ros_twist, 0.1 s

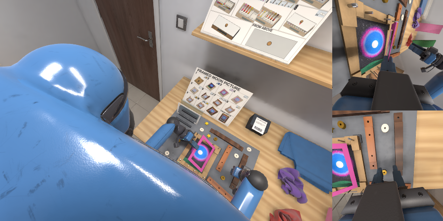R 397 -197 124, 24 3 -97, 22 -98 3, 30. L 367 54 121, 11 -80 -58, 2 -59 81, 1. Base. Camera 80 46 932, 38 35 -86, 68 -74 0

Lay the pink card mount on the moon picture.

right_twist: {linear: {x: 0.000, y: 0.000, z: 0.000}, angular: {x: 0.00, y: 0.00, z: 0.00}}
right_gripper: {position: 0.030}
left_twist: {linear: {x: -0.008, y: -0.014, z: -0.037}, angular: {x: 0.00, y: 0.00, z: 0.00}}
left_gripper: {position: 0.000}
cmd_vel: {linear: {x: 0.000, y: 0.000}, angular: {z: 0.00}}
